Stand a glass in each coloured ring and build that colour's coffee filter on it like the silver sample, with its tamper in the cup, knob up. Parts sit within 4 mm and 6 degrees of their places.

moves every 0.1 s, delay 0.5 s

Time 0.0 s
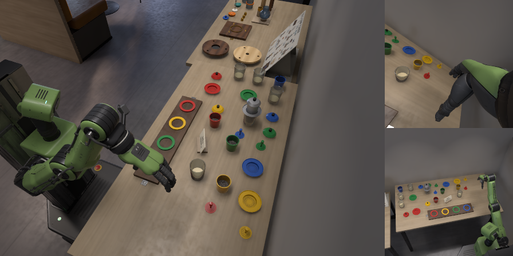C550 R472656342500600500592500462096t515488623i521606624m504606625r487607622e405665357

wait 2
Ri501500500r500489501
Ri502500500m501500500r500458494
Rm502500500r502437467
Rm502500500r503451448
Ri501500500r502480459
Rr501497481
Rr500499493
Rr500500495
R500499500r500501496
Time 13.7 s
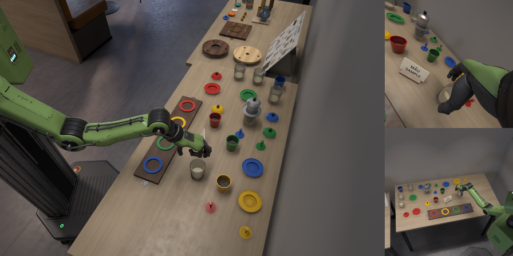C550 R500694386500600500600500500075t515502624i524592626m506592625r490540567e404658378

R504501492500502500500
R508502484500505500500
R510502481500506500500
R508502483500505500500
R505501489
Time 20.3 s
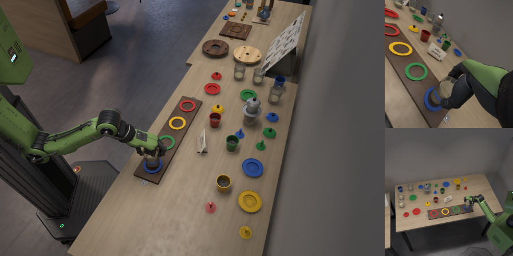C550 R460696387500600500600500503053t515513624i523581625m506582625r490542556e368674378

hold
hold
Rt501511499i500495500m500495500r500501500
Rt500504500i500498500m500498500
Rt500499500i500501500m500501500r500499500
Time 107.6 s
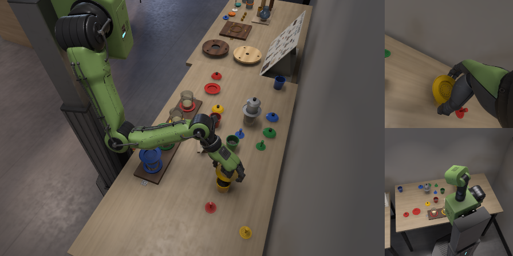C550 R531698369502600499583498444080t515499624i524594625m506594625r490540563e438670386

B451495582
R500500500 B451495578
B453495574
B458496566
R500500500 B464496555
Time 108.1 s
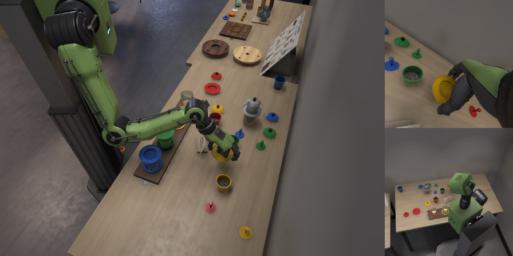C550 R528698393502600499592498460080t515499624i524594625m506594625r490540563e433670393

B472497542
R501501500 B481497527
B491498511
R501501499
hold
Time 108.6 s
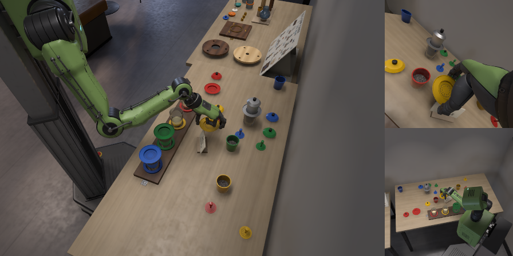C550 R516698428502600500599498486080t515499624i524594625m506594625r490540563e425670402

hold
hold
R494491501 B500500500
R490484502
R487482502
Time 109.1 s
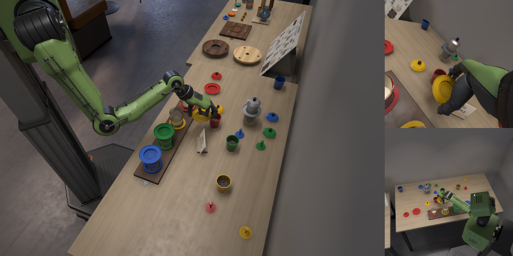C550 R510698438502600500600498496080t515499624i524594625m506594625r490540563e421670404

R483485503500499500500
R473490505500496500500
R463495507500494500500
R457498509500492501500
R457500509500491501500
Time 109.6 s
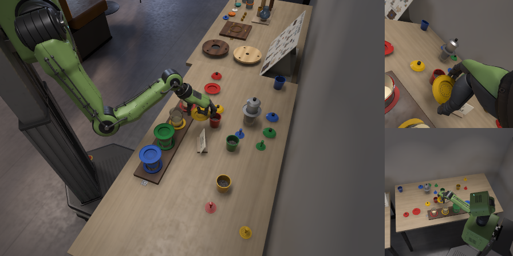C550 R508695438502600500600498495080t515499624i524594625m506594625r490540563e421670404

R466501507500492500500
R476501505500494500500
R488500503
hold
hold
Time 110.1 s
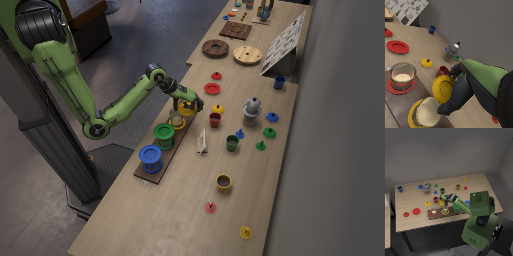C550 R492690440502600500600498503080t515499624i524594625m506594625r490540563e410672401

hold
R501508502500499501500
R501515502
R501515501500499500500
R501512500t500502501
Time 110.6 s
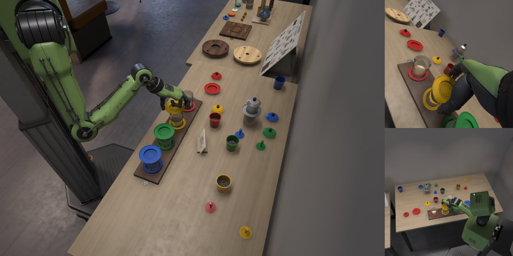C550 R481690442503600500599497512080t515499624i524594625m506594625r490540563e401673400

R500508500500499500500t500501500i500499500
Rt500499500i500501500m500501500
Rt500497500i500503500m500503500
Rt500496500i500504500m500504500
R500500500t500493500i500507500m500508500r500500501
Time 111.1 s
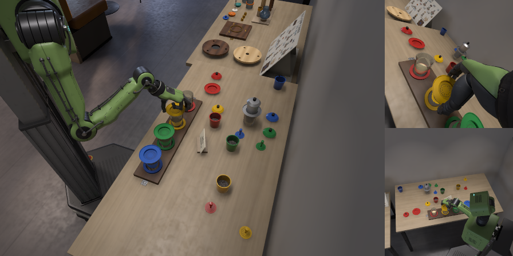C550 R481695443502600500599498514080t515499624i524594625m506594625r490540563e399674401

Rt500496500m500505500r500500502
Rr500500502
R500498500t501497499i500503500m500504500
R500490500500501500500r500500501
R501481502
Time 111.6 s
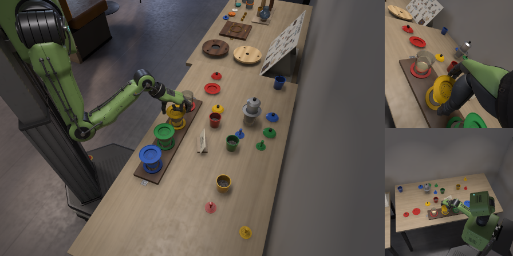C550 R481697443502600500599498514085t514496624i524596625m506596625r490540563e398674401

R505480507500500500500
R510484514500497500500
R517492524500493500500
R522500532500491500500
R523502532500491500500
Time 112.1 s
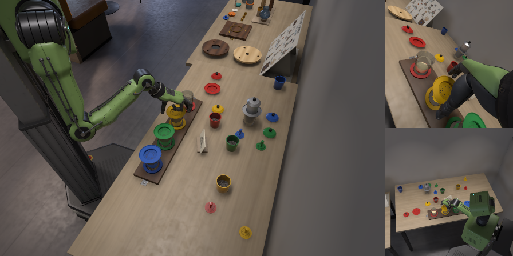C550 R481695443502600500599498514096t515490623i524605625m506604625r490540565e399674401

R521502529500492500500
R523502532500491499500
R527502538500490499500
R529501542500490500500
R530501543500490500500
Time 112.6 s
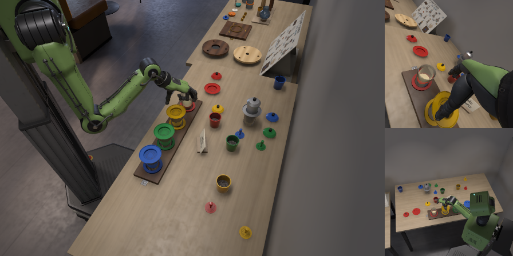C550 R488689452502600500598498522096t515489623i524605625m506605625r490540566e408675413

R528501541500491499500
R525502537501493499500
R520506528501495500500
R516511522500496500500
R516519522500496499500
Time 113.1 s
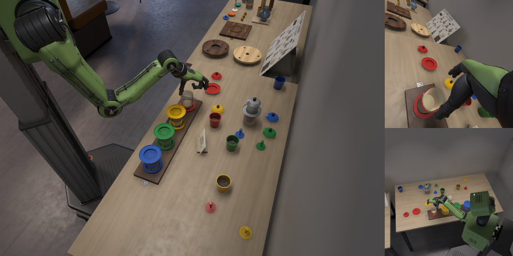C550 R502690471501600500592499539096t515489623i524605625m506605625r490540566e420671431

R518526526501496499500
R520530529501497500500
R520530529500497500500
R516525523
R511517516500499499500
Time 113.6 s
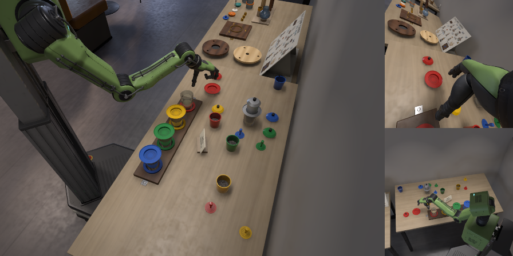C550 R514693489501600501586499550096t515489623i524605625m506605625r490540566e431664443

R506508507
R502502502
R500500500
R499500500500500500500
R499502500
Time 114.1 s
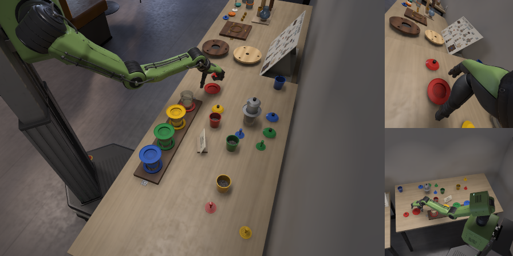C550 R524708503501600501583499556096t515489623i524605625m506605625r490540566e441654452

R500507500
R500513500
R500516500
R500517500500501500500t500509501i500496501m500496500
R500512500i500488501m500488500
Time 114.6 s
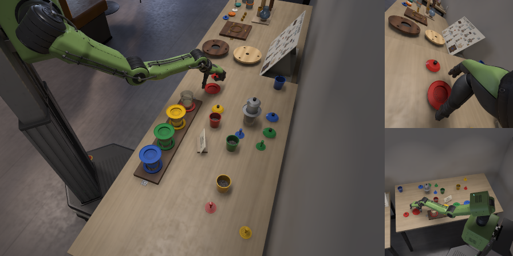C550 R526710505502600501583498556096t515489623i524605625m506605625r490540566e444651453

R500508500t500508501i500488500m500488500
Rt500506500i500497499m500495500
Rt500503501i500503500
Rt500504501i500502501r500500499
Ri500498500m500497500r500500498
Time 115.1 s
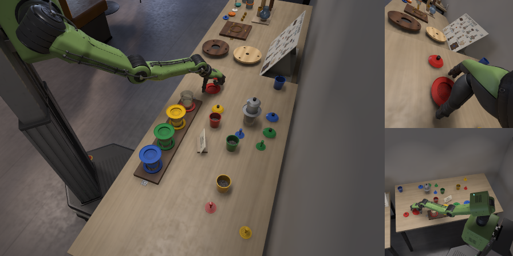C550 R526717505501600501583498555093t515494624i524601626m506602625r490540566e445650453

R500501500
hold
R500501500t499503500r500500499
hold
hold
hold
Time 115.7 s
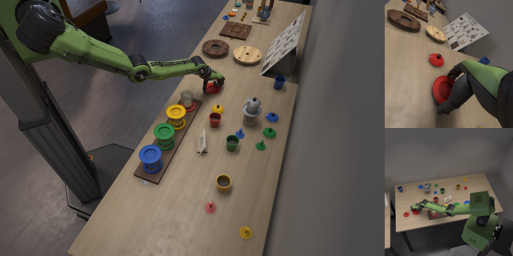C550 R526718505502600501583498555081t516499625i524595626m506595625r490540565e446649454

R500491500
R498480498
R493469494
R487462487
R480462480500501500500
R475467474500502500500
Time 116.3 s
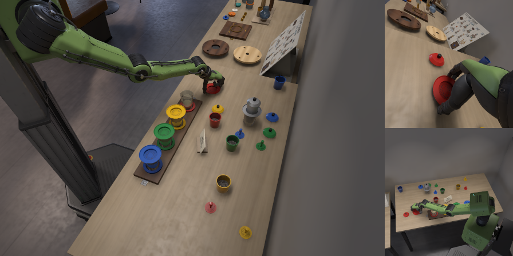C550 R526719505502600501583498555081t515499624i524594625m506595625r490540563e446649454

R472471470500503500500
R471473469500503500500
R469480467500504501500
R468488465499505501500
R468495465500506501500t501503500
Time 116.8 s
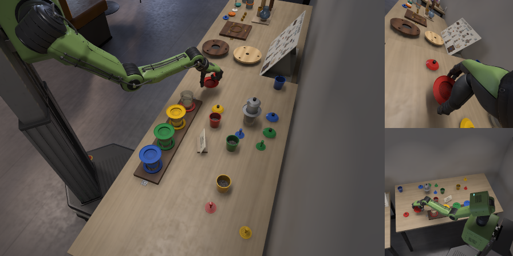C550 R520703500502600501583498555081t515499624i524594625m506595625r490540563e437658449

R469499467500506500500
R476501474500505500500
R484501482499503501500
R492500491499502501500
R498500497
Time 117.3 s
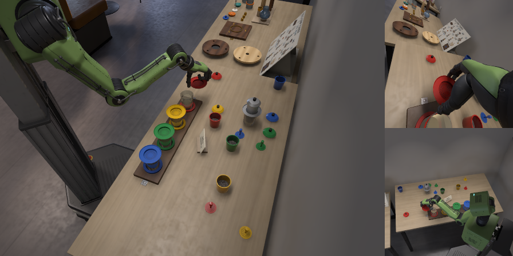C550 R504691482502600501587498549081t515499624i524594625m506595625r490540563e422669439

hold
hold
R499507501
R499514502500499500500
R499516502
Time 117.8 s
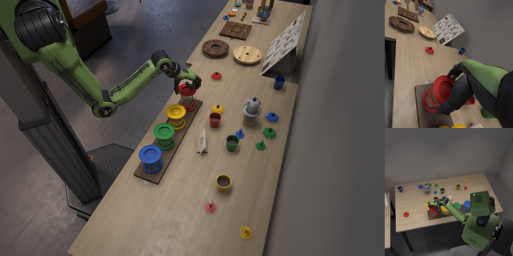C550 R493690470502600501591498542081t516499624i524594625m506595625r490540563e412674430

R499513501t500502500m500498500
R500508500t500501500m500499500
R500503500t500499500i500501500m500501500
Rt500497500i500503500m500502500
Rt500496500i500504500m500504500
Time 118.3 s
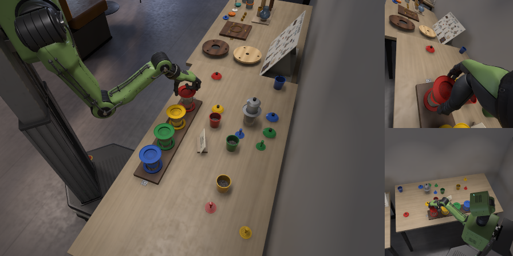C550 R493693471502600501590498543081t516499624i524594625m506595625r490540563e410674429

Rt500494500i500506500m500506500
Rr500500502
hold
R500498500t500497500i500503500m500503500r500500502
R500490500m500504500
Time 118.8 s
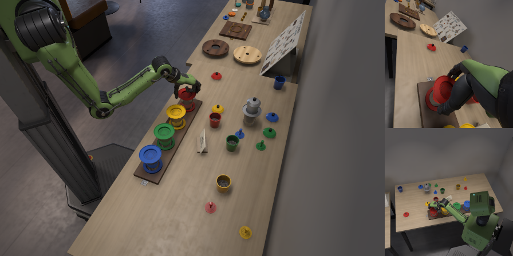C550 R493697471502600501590498543083t516498624i524596625m506596625r490540563e409674429

R501481499t500506500i499495500m500495500r500500501
R506479495500503500500t500514501i499486501m500488500
R513483490500506501500i500487500m500488500
R522492484500510501500i500496500m500495500
R528501478500512500500i500497500m500495500
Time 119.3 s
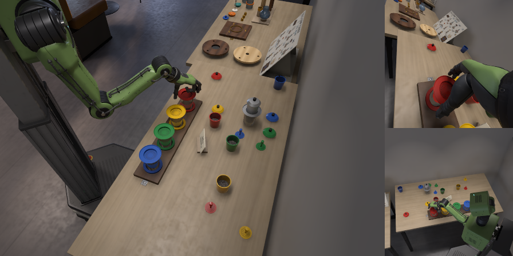C550 R493697471502600501590498543096t515491624i524603625m506602625r490540565e409674429

R527504478500512500500i500500499m500499500
R525505479500511500500t500496500i500496500m500496500r500500499
R528510477499511500500t500502500i500499500m500498500r501500500
R532516474499512500500i500498501m500499500r500500499
R534519472500512500500t500503500i500499500r500500499
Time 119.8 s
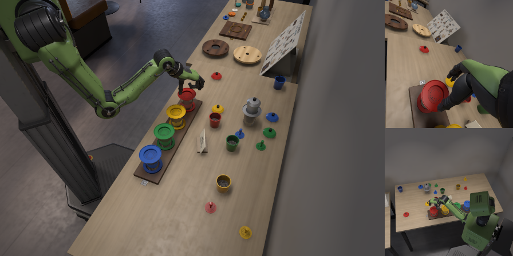C550 R498689467501600501594499535072t516504626i524590626m506592625r490540566e417673427

R533519472500511500500i501500500r500500501
R527516477500509500500i500500499m500498500r500500501
R518511485500506500500t500501500r500500499
R509504492t499500500m500499500r499500500
R502501497i500501501m500501500
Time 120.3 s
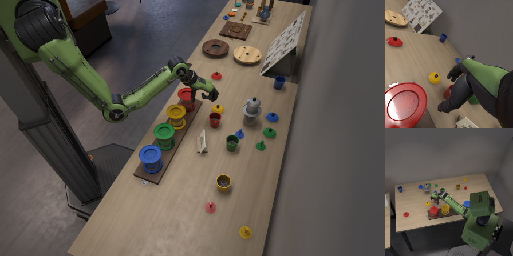C550 R513694455500600500599500514068t516505625i524588626m506588625r491540566e427669419

Rr500500501
hold
R500501499t500501500
R500508500
R500517500500499500500
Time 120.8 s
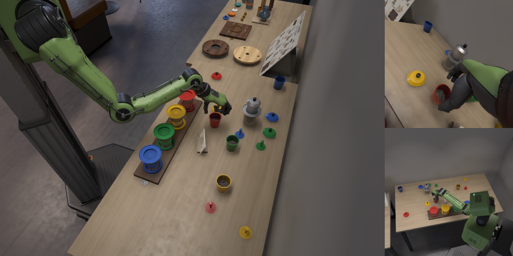C550 R526701445500600500600500500066t515505625i524587625m506587625r490540565e435665415

R499521500
R499521500500499500500t500502500i500498500m500496500
R500516500500499500500t500503500m500495500
R500511500500499500500i500497500m500495500
Rt500503500i500497500m500495500
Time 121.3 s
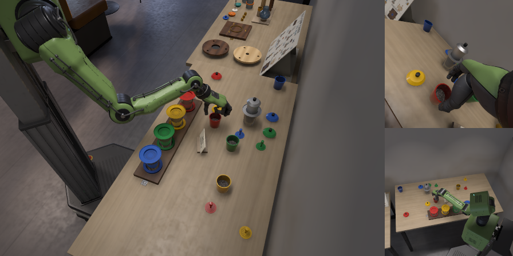C550 R526703445500600500600500500067t515506625i524588626m506588625r490540566e434665415

Ri500497500m500495500
Rt500503500i500497500m500495500
R500500500t500503500i500496500m500495500
Rt500503500i500496500m500495500
Rt500504500i500496500m500495500
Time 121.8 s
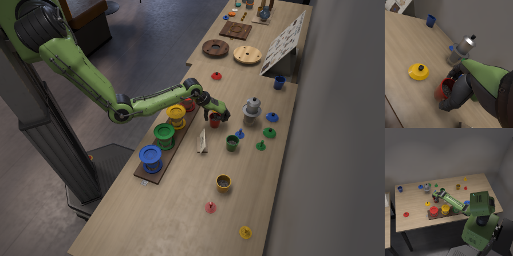C550 R526712444500600500600500502061t515508625i524585626m506582625r490540566e433666416

Rt500499500i500494500m501500500
hold
Ri500493499m500500499
Ri500493500
Rt500501500i500499500
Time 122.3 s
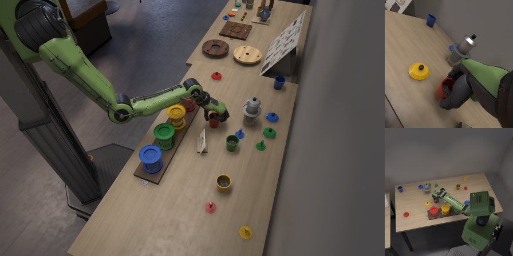C550 R526712444500600500600500502051t515512625i524580626m506575626r490540566e433666416

Rt500507500i500499500m500498500r500500499
R500498500t501509499i500498499m500497500r500500497
R500491500i499496499m500497500
R499481501500501500500t501507499i499494499m500496499r500500497
R495470505r500500497
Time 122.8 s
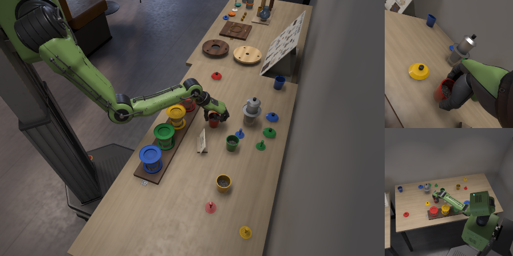C550 R526712444500600500600500502049t515509625i524572626m506575625r490540566e433666416

R489463509500499500500m500496499
R482462515500496500500i500495499r500501497
R477463520500494500500
R473467523500492500500
R471471524500490500500
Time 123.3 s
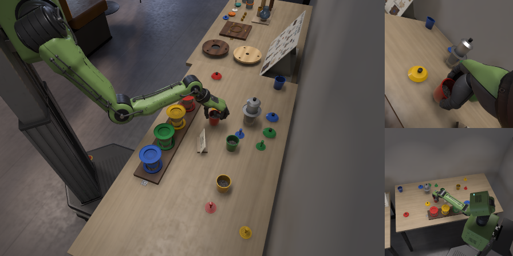C550 R525706445500600500600500501047t515512624i524573626m506574625r490540562e433666415

R468479527500487501500
R466488529500485501500
R467495529500485500500
R469499527500485500500
R475500522500488501500
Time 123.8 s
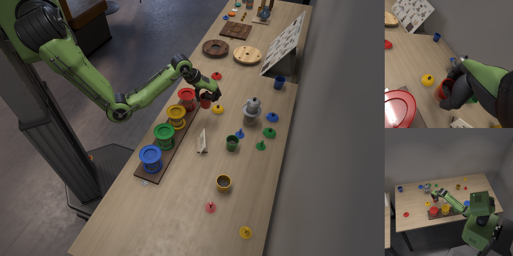C550 R514687454501600500599499511047t515511624i524572625m506573625r490541559e430668418

R482500515500492501500
R491500508500496500500
R497500503500498500500
hold
hold
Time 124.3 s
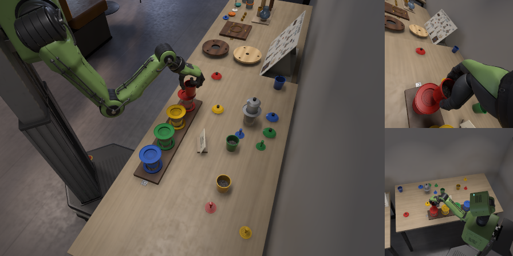C550 R497682468501600500593499537047t515511624i524572625m506573625r490541559e420671428

R501507501
R503514500500501500500
R502516500
R501513500t501506500i499497500m500498500r500501499
R500508500t500502500i500499500m500499500r500500499
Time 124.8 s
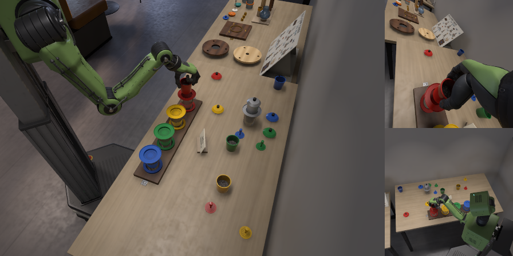C550 R494682470500600500590500543047t515511624i524572625m506573625r490541559e417672432

Rt500499500i500501500m500501500r500499500
Rt500498500i500502500m500502500r500499501
R500500500t500497500i500503500m500503500
Rt500496500i500504500m500504500
Ri500510500m500509500r500500503
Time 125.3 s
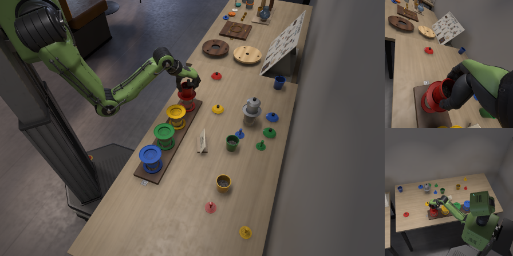C550 R494689471500600500591500542047t515511624i524573626m506573625r490542558e415673431

Rt500501500i500508500r500500505
Rr500500505
R500498500t500499500i500505500m500505500r500500504
R500490500
R500480500
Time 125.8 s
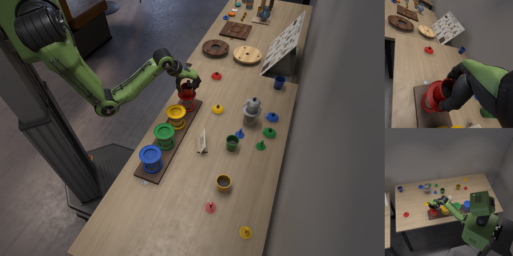C550 R494689471500600500591500542056t515507624i524577626m506578625r490541559e414673430

R502473498500502500500
R506472495500503500500
R511484490500506500500
R516496485500509500500
R520503482500510501500
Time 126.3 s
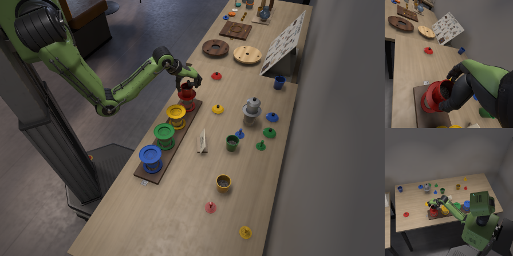C550 R494686470500600500591500542066t515506624i524588626m506587625r490541566e415673431

R521506480500511500500
R520512481500510500500
R519517482500509500500
R522524479500509500500
R526531475500510499500
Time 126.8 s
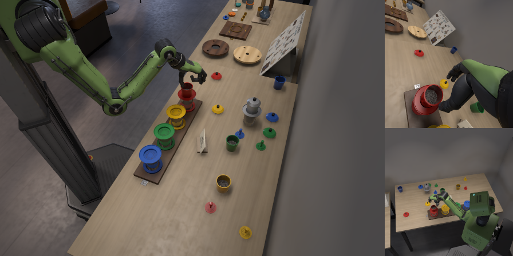C550 R500678466500600500595500532067t515506624i524588626m506588625r490541566e423670429

R527534474500510499500
R525532476500509500500
R520524481500507500500
R514516486500505499500
R507508492
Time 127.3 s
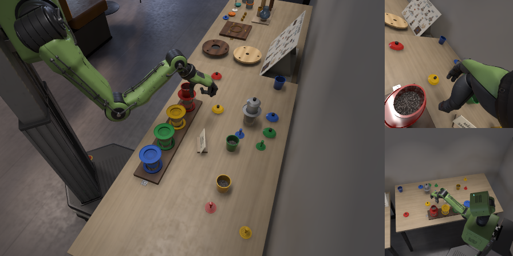C550 R511687455499600500599501514067t515506624i524588626m506588625r490541566e428669421

hold
hold
hold
hold
B506500503
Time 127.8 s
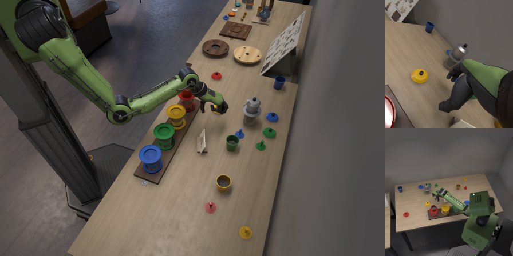C550 R522701445500600500600500500067t515506624i524588626m506588625r490541566e432667415

B517500509
B530500517
B541501523
B550501528
B557502531
R500500501 B562502533
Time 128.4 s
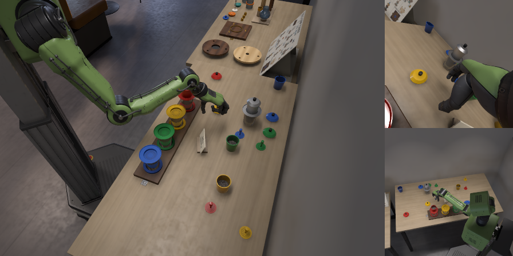C550 R523700446501600500600499501067t515506624i524588626m506588625r490541566e432667415

B565502534
B565502534
B563502534
B558502531
B552502527
